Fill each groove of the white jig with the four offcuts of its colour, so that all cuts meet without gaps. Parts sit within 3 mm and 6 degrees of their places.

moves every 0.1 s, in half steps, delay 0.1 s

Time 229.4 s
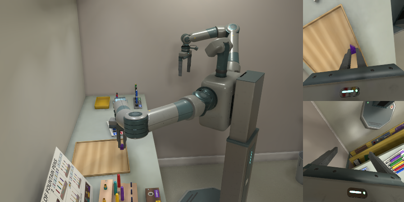C522 R565647754500600500444500417128e649566754 L459705584500600500599500483019e484628502

L519488616500580500500
L521490621500584500500
L519492625503586499500e436466618
L519494625503586499500e442468623
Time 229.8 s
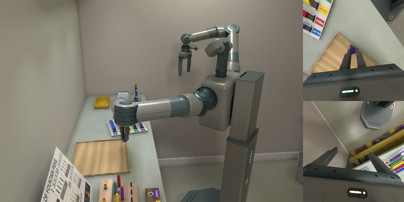C522 R565647754500600500444500417128e649566754 L461704603500600499581499441019e472623518

L520494623503586499500e449470626
L520494623502586501500
L520494623502586501500
L520494623502586501500
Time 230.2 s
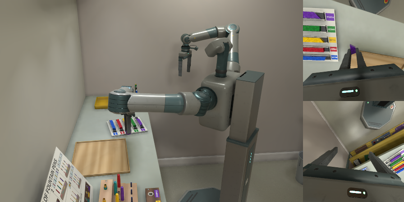C522 R565647754500600500444500417128e649566754 L464703622500600500547499412019e463617539

L520496623500586500500
L520496623500588500500e480492631
L518496622502588501500
L518494622502586501500
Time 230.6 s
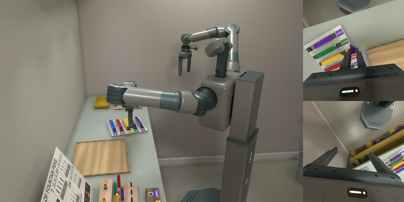C522 R565647754500600500444500417128e649566754 L467703645500600499492499400019e458616561

L520496623502586501500
L518496622502586501500
L518498622502586501500
L518500622502586501500e516510622
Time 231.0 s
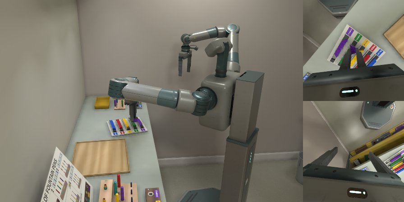C522 R565647754500600500444500417128e649566754 L470702666500600499444499417019e457616582

L519500621502586501500
L518502609502578501500
L515504592502566501500
L509506567502548501500
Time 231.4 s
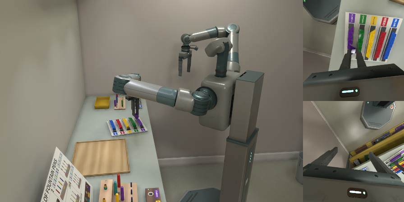C522 R565647755500600500444500417128e649566754 L472703686500600499412500452019e460618602

L506510543502532501500
L503512521502518501500
L501512507
L500508500
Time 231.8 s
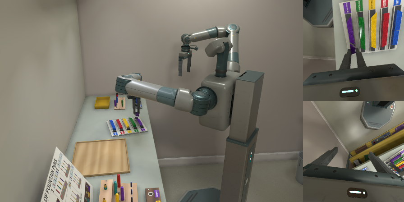C522 R565647754500600500444500417128e649566754 L473705694500600500405500470019e463621611

hold
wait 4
L500500496
hold
hold
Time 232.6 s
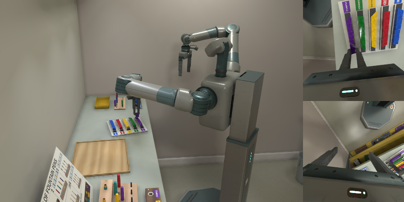C522 R565647754500600500444500417128e649566754 L473706694500600500405500470019e463622611

hold
L502504496
L504512497
L504518495
L504518495
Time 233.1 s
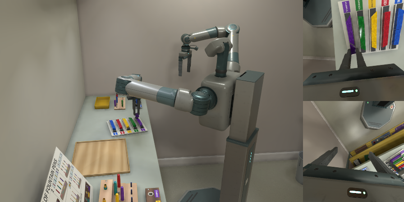C522 R565647754500600500444500417128e649566754 L473707694500600500405500470019e463622611

L503514495
L501512494
L501514494
L500516496
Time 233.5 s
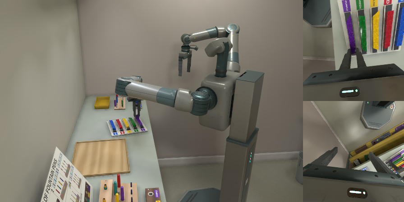C522 R565647754500600500444500417128e649566754 L474710694500600500405500470019e462624611

L500518496
L499516497
hold
L499506497
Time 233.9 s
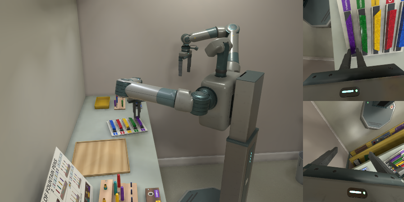C522 R565647755500600500444500417128e649566754 L474713694500600500405500470019e462626611

hold
hold
hold
L499498497500500500517
